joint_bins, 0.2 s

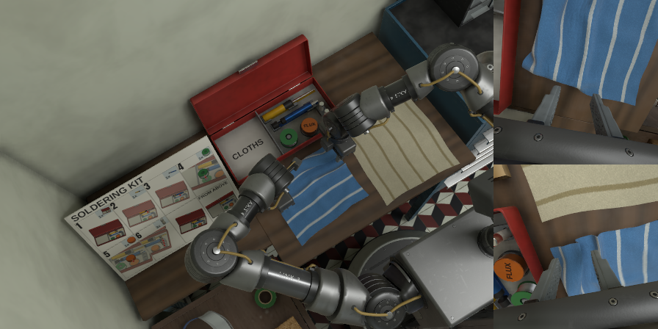R joints 114 -13 -114 84 -59 25 98, 482 96 56, 0 7 -100, -100 -4 0, 46. L joints 123 47 -122 125 -68 15 78, 437 304 71, 0 -7 -100, -100 -4 0, 46. Torso joints 655. Base. Camera 76 415 1428, 35 -6 -94, -49 -86 -13

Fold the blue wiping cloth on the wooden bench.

132 132 137 147 126 122 141 107 129 132 129 134 127 126 131 106 128 128 128 128
